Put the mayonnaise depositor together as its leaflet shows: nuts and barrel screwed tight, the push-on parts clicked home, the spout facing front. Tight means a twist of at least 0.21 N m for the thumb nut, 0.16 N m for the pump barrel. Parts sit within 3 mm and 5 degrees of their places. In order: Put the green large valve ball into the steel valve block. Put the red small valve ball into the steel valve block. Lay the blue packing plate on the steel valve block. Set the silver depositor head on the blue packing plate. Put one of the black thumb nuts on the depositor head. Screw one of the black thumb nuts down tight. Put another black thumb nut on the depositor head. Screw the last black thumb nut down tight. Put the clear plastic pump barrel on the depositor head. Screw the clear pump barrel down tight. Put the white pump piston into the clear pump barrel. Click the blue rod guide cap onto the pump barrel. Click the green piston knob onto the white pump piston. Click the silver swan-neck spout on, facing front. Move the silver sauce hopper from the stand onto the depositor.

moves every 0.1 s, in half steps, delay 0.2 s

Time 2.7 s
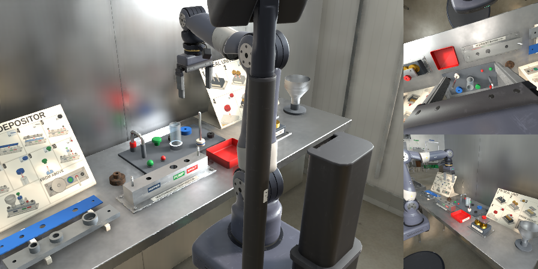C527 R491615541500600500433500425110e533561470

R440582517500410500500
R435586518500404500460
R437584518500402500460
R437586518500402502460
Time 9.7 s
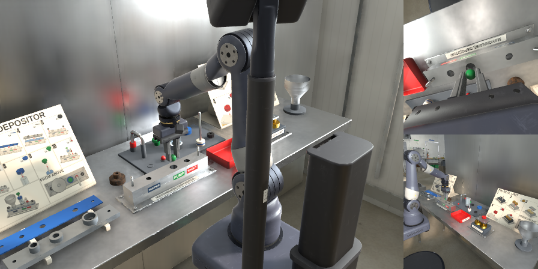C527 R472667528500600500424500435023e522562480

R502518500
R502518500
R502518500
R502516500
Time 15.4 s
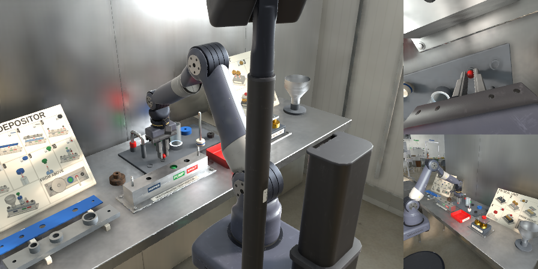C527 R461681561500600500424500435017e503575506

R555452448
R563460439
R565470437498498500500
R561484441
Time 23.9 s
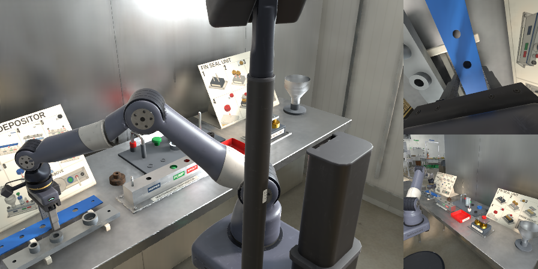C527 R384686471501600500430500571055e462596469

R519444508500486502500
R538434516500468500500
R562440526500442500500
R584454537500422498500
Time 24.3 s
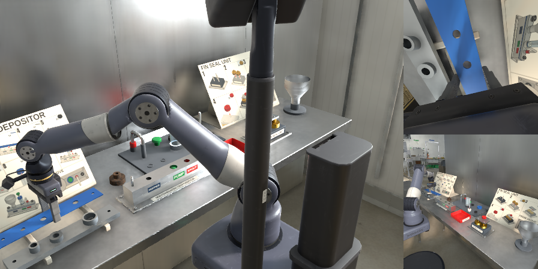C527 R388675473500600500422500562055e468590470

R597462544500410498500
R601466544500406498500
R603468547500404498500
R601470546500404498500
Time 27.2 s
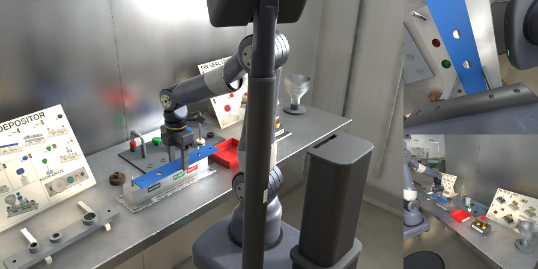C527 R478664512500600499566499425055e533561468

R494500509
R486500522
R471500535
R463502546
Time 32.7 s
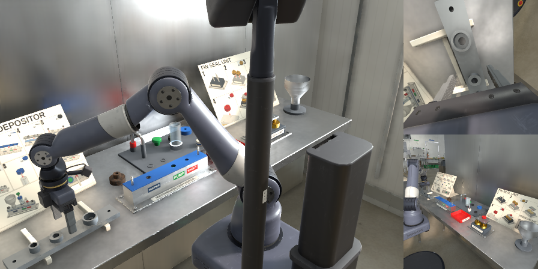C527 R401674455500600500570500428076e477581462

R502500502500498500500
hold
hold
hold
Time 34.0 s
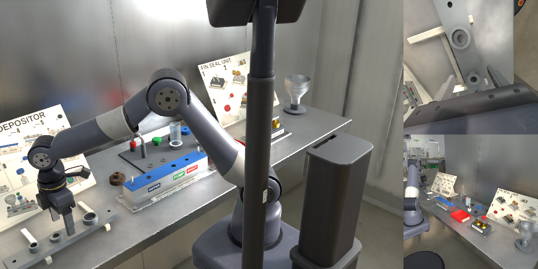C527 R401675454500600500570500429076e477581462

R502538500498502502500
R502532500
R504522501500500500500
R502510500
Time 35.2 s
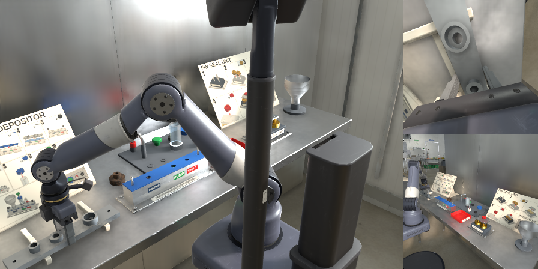C527 R401684454500600500570500428056e473584461

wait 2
R502484500
R506468503500502502500
R512446511500514502500
R526432521500530500500
R544438535500552500500
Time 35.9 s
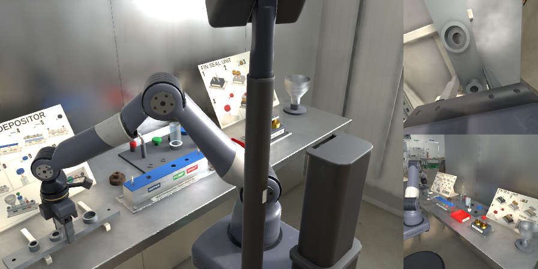C527 R402680455500600500568500427056e476582462

R560454548500570502500
R568464558500582500500
R572466561500586500500
R574470559500588500500
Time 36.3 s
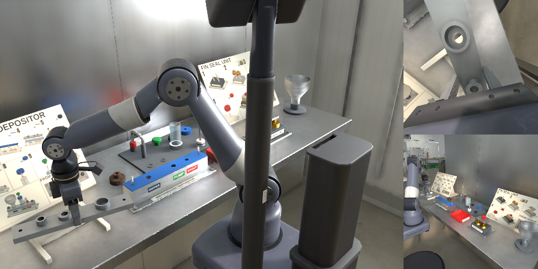C527 R412670463499600500530500405056e489573466

R574470559500586500500
R574470561500586500500
R574470561500588500500
R574474559500586498500
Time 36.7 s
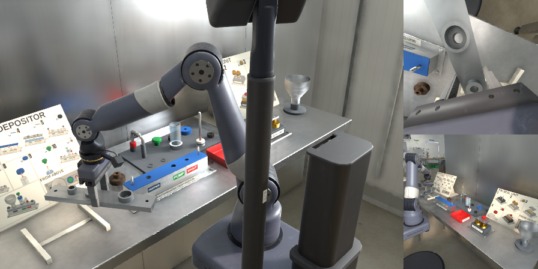C527 R427665476499600500464499407056e504566470

R574478561500586498500
R574484561502588500500
R576488562502588500500
R576492562500588500500
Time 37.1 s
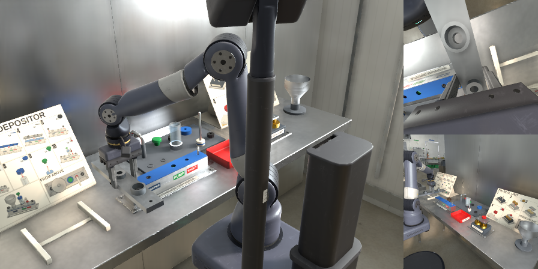C527 R443661489500600500414500450056e517562472

R575494564500588500500
R574494561502586500500
R572496561502586500500
R568500558500582498500
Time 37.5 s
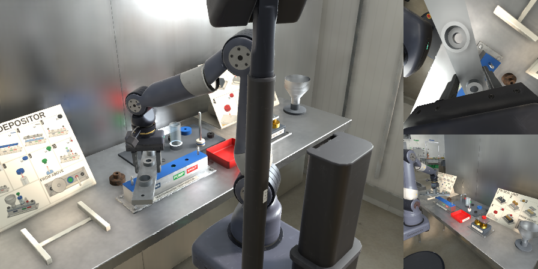C527 R459660502500600500401500516056e527561471

R563504553500574498500
R545506539500552500500
R530506524502532500500
R514500513502516500500
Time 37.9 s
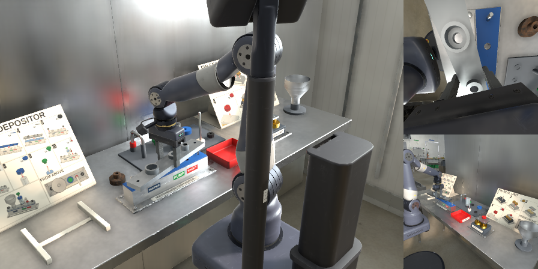C527 R473662513500600500427500568056e531561470

hold
hold
hold
R502496500
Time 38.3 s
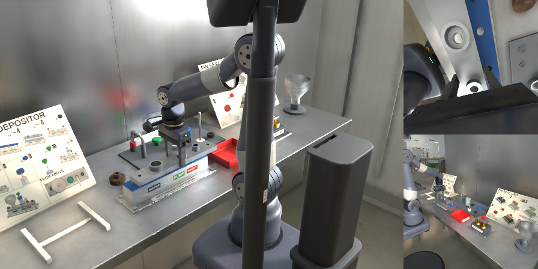C527 R476663515500600501434500575056e531561470

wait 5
R500496498
hold
hold
hold
R492494511
R481494523
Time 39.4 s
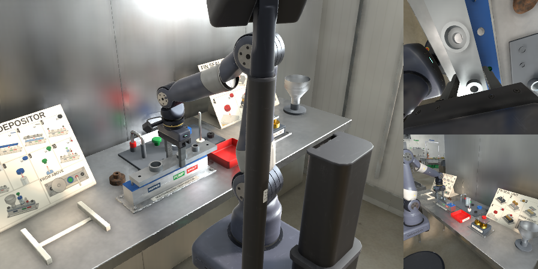C527 R475663515500600501434500575056e531561470

R469496535
R466500540
R471504533
R484508517
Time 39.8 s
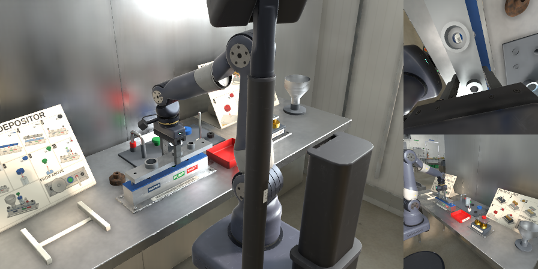C527 R469663522500600500434500575056e525562475

R495508507
R502508502
R502508500500500500500
R502504498
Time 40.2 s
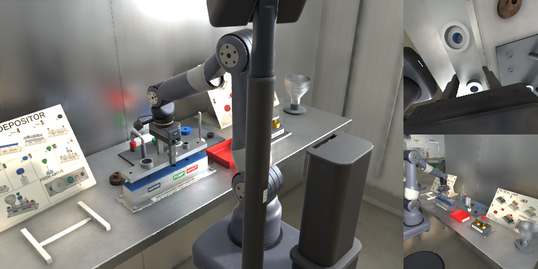C527 R467666524500600500434500575056e521562478

hold
hold
hold
R500502500
R500512500
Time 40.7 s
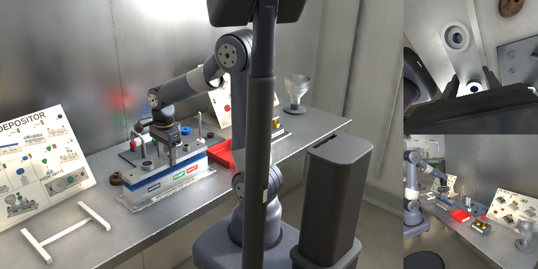C527 R467667524500600500434500575056e521562479

R502522500
R502524500
R502516500
R502506500
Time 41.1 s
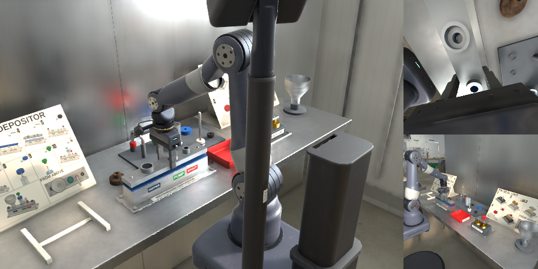C527 R467672524500600500434500575056e518563481

hold
hold
R502508500500500498515
hold
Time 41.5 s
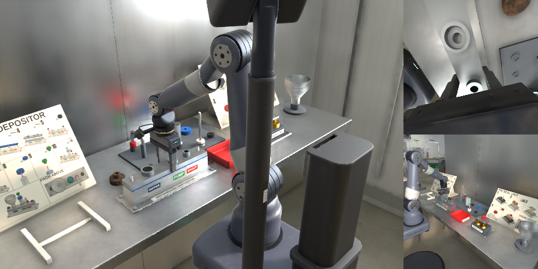C527 R467673524500600500434500575056e518563481

hold
hold
hold
hold
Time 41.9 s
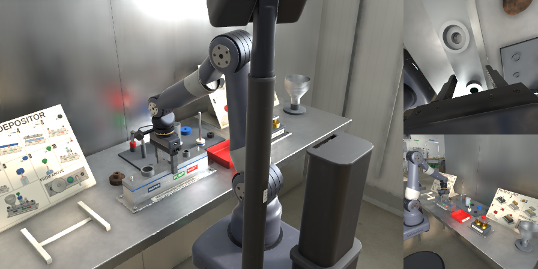C527 R467674524501600500434500575071e517564482

R502484500
R504468501
R511450508500492500500
R519442518500478500500
R537452542500456500500
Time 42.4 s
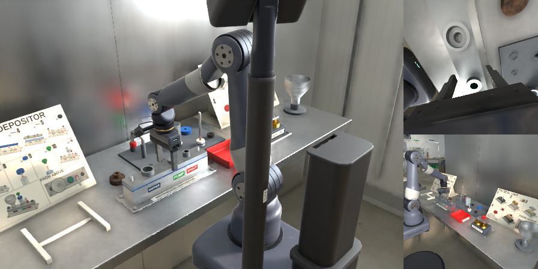C527 R468668525501600500432500574071e520563479

R555470562500434500477
R564486578500420500500
R566496588500412500500
R563504594498408498500
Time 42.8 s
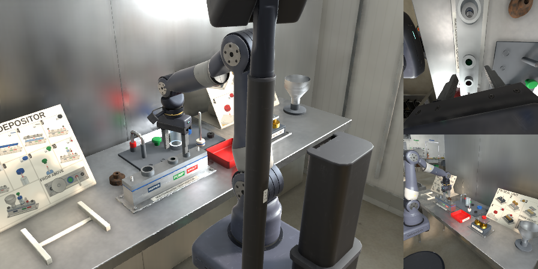C527 R478660537500600500407500536056e524562479

R560508597500406498500
R556512599500408500500
R552514598500410500500
R547516601500408498500
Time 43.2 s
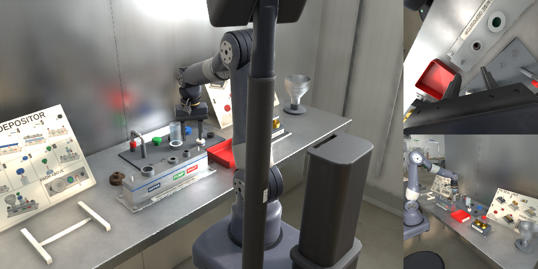C527 R491662557499600500405499469048e523564490

R543516604500408498500
R537516603500410500500
R533518604500408500500
R527520603502410500500
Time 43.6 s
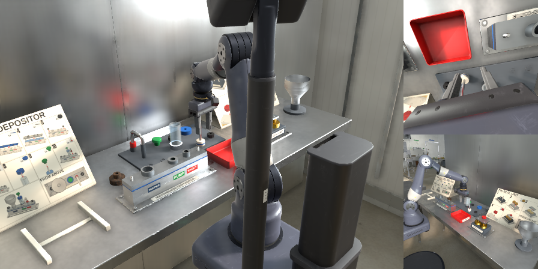C527 R500665579499600499446499416048e522571507

R522524598502416500500
R514540582502430500500
R508554561502448500500
R503552535502468500500
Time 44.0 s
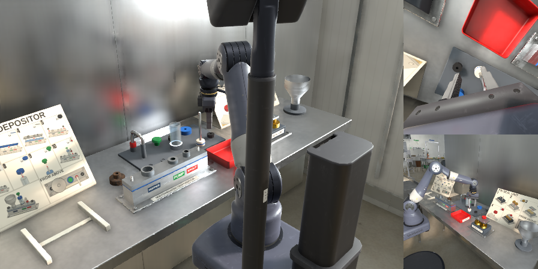C527 R506671600499600499504499400048e522581524

R501538515502486498500
R501520504502496498500
hold
R500500498500500500500
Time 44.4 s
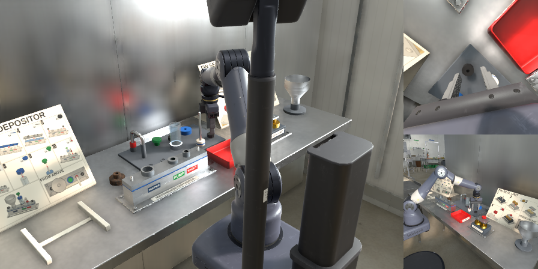C527 R506679605500600500520500402048e521587530

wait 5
R501498496
hold
hold
hold
R502502502
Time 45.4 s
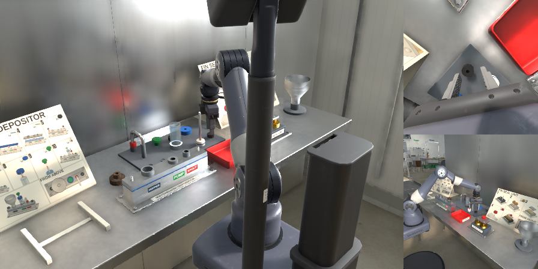C527 R506679605500600500520500402048e521587530

R501508506
R500520508
R501526506
R501522504
R500516500
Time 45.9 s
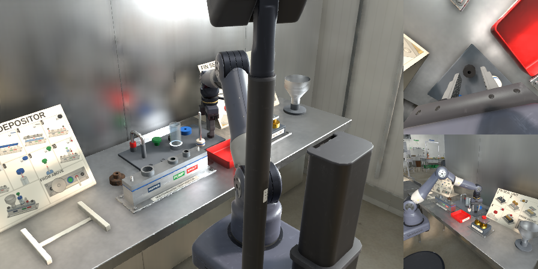C527 R506683607500600500520500402048e521589532

R500510498
hold
hold
R500496498500500500472
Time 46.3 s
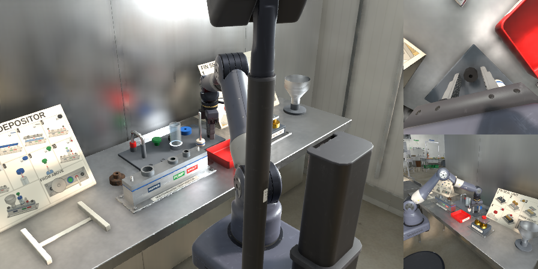C527 R506686607500600500520500402048e520590533

hold
hold
hold
hold
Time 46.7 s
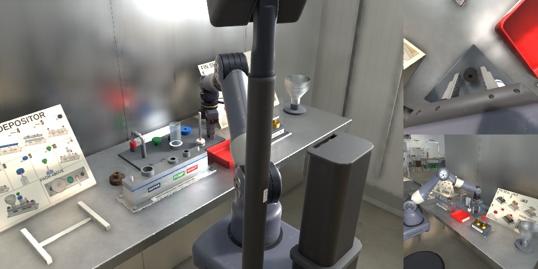C527 R506686607500600500520500402048e520590533

hold
hold
hold
hold
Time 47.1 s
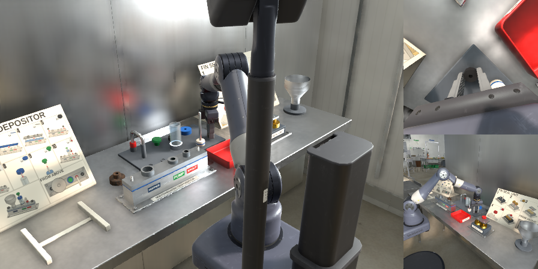C527 R506686607500600500520500402030e520590533

hold
R502484498
R503466494
R504442480500502500500
R507428463500504500500
R508428438500508500500
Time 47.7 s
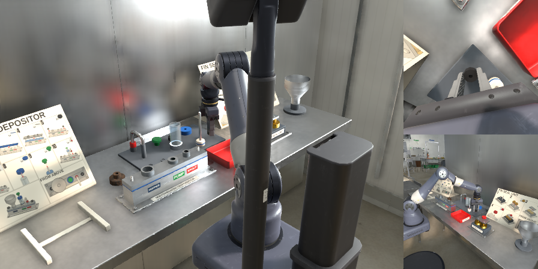C527 R506679605500600500519500402030e521587530

R508444420500512500500
R500458404500512500500
R494470395498512502500
R486476393498514502500
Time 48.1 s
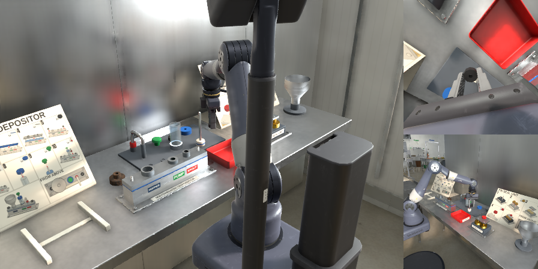C527 R507667589500600501511501401030e524574514

R478476394500514500500
R467476398500514500500
R458478400498514500500
R453482409498514500500
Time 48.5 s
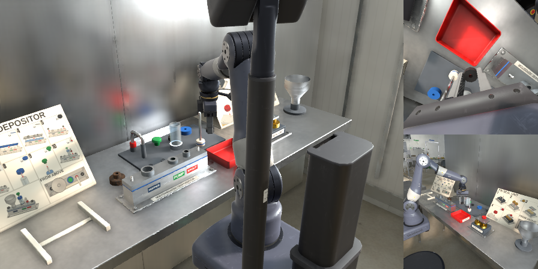C527 R502662566500600501501501400030e525565495

R451486417498512500500
R461492439498510502500
R473496462
R485498483500502500500
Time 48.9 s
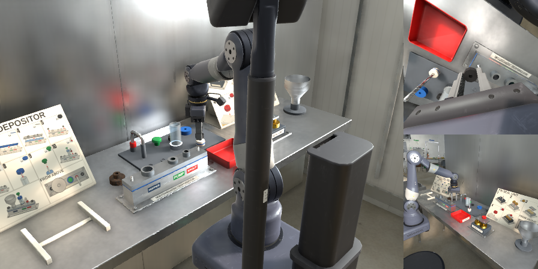C527 R493659549500600500492500400030e526562483

hold
R500500500
hold
hold
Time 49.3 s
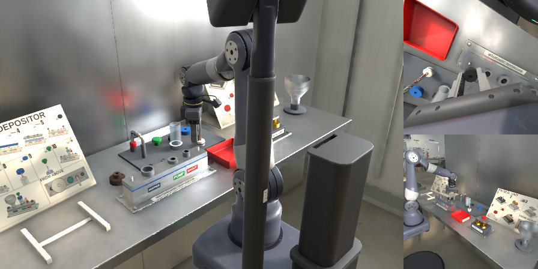C527 R491659547500600500491500400030e526562482

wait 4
R500500502
hold
hold
hold
R506502499
R509504498
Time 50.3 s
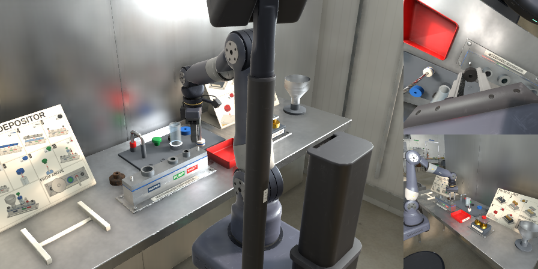C527 R491659547500600500491500400030e526562482

R511508498
R511512498
R508516500
R504518501
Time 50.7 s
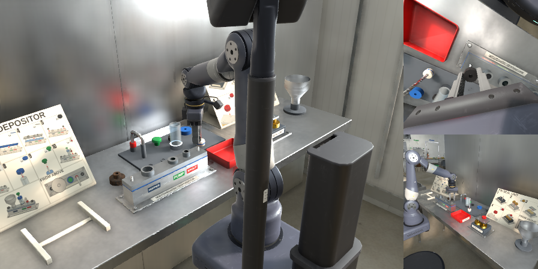C527 R492661547500600500491500400030e527562482

R502518500
R500518500
R500516500
R502516500
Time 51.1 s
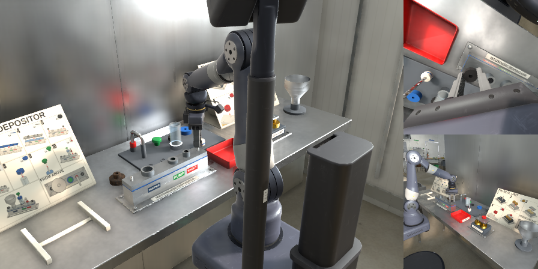C527 R493665547500600500491500400030e526563484

R502510500
R500506500
hold
hold
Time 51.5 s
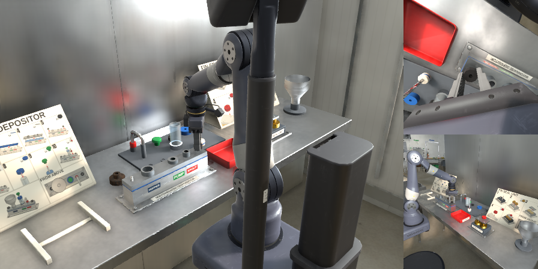C527 R493667547500600500491500400030e525563485

R500502502500544502500
R500502502502586502500
R500504502502604500500
R500504502502604500500
R500504502502604500500
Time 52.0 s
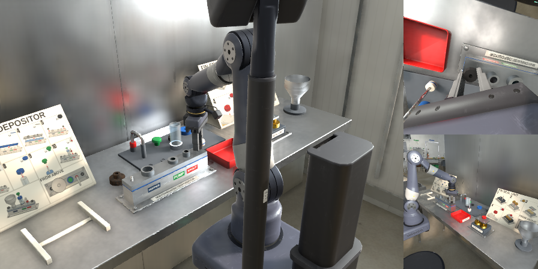C527 R493667547500600500452500412030e525563485

R500504502502604500500
R500504502502606500500
R500504502502604500500
R500504502502606500500
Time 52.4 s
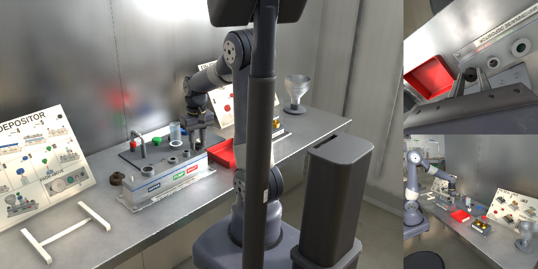C527 R493667547500600500404500471030e525563485

R500504502502606500500
R500504502502604500500
R500504502502604500500
R500504502502604500500
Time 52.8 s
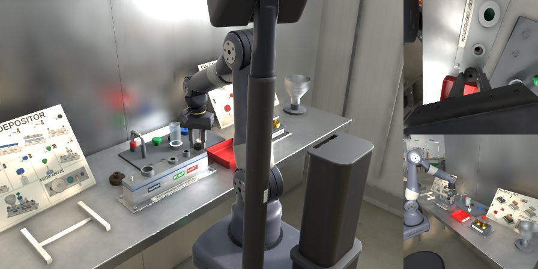C527 R493667547500600500411500546030e525563485

R500504502502604500500
R500504502502604500500
R500504502502606500500
R500504502502606498500
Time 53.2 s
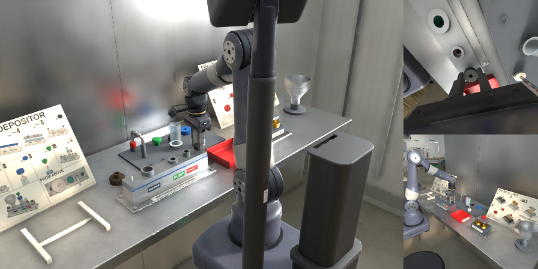C527 R493667547500600500469500595030e525563485

R500504502502604498500
R500504502502604500500
R500504502502598500500
R500504502502562498500
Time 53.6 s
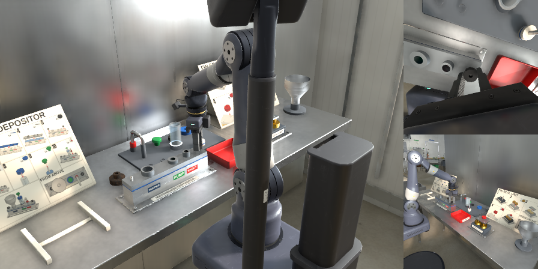C527 R493667547500600499544501590030e525563485

R500504502502524498510
R500504502502504498508
hold
R500498500500500500500
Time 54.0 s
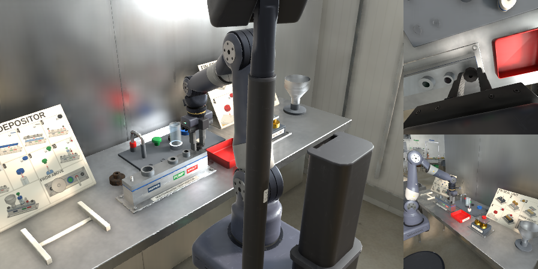C527 R493668547500600499574500567038e525563485

R502498500500494500500
R502500500500458500500
R502500500500418500500
R500498500500400500500
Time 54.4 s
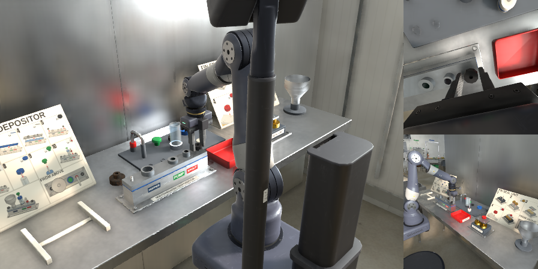C527 R493668547501600500570500572038e525563485

R500498500500394500500
R500500498498396500500
R502500498498396500500
R502500500500396500500
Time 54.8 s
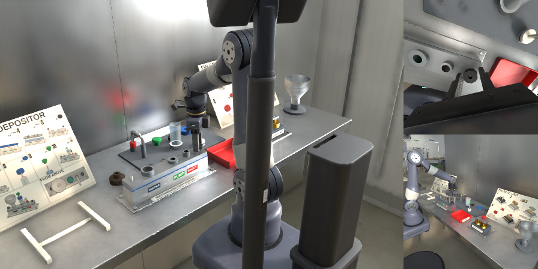C527 R493668547501600500502500600038e525563485

R502500500500396500500
R500500500498396500500
R500500500498396500500
R500500500500394500500
